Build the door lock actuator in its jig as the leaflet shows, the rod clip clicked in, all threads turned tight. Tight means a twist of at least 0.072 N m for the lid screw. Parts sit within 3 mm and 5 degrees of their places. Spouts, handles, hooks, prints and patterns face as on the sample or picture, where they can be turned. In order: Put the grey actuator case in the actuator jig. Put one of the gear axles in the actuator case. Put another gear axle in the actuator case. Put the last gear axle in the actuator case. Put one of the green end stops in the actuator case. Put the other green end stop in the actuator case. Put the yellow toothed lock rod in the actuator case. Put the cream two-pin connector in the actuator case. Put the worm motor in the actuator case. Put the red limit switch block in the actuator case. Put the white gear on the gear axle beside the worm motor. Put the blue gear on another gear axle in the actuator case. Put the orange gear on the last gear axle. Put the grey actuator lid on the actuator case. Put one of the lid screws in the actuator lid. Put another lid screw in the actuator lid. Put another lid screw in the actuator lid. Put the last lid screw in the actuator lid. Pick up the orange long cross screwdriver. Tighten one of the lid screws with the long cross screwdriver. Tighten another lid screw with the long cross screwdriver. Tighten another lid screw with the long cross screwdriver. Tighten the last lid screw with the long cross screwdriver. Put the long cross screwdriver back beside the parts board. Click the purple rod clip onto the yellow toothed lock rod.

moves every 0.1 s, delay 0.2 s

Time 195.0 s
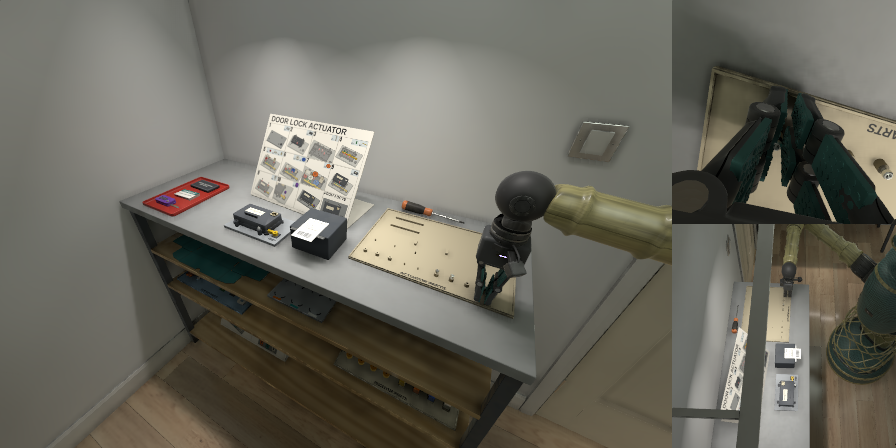C534 R581615356500600500413500550008e676567282

R499488500
R499482500
R492474500
R478468501
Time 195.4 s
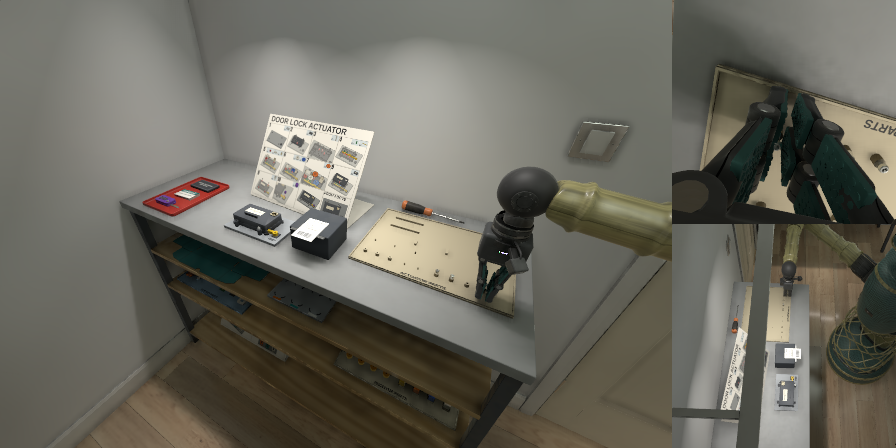C534 R581612356499600500413499550008e676566283

R459471502e480460531
R443485503
R434496503
R431500503
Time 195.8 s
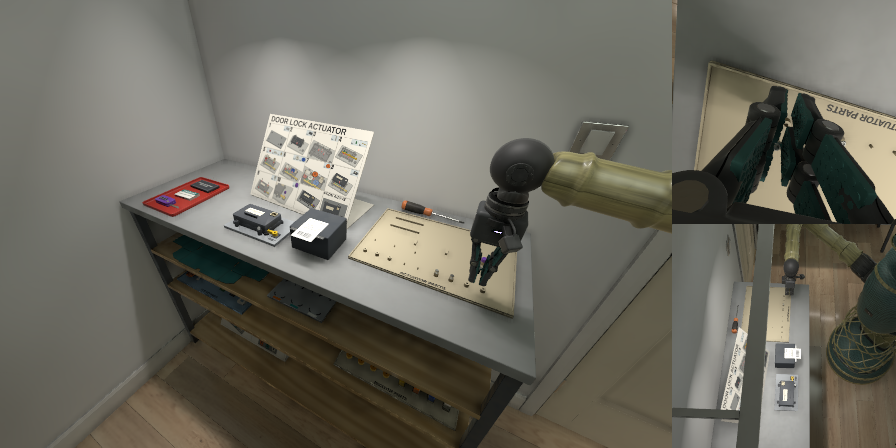C534 R572600357500600500413500550008e671555290

R431500503e453457547
R432500503e450464546
R432500504e447467544
R432500507e442470542
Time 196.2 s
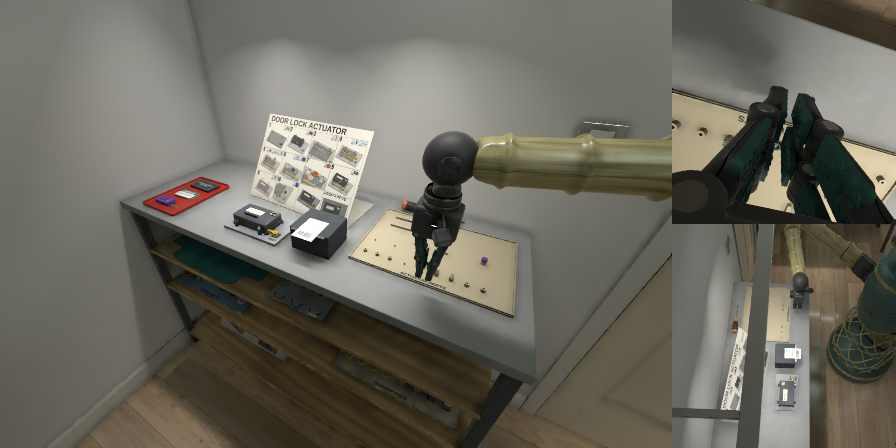C534 R543599358501600500413501550008e653533311

R432501509e440475539
R434500513e439480536
R434500517e437484535
R435500521e438489531
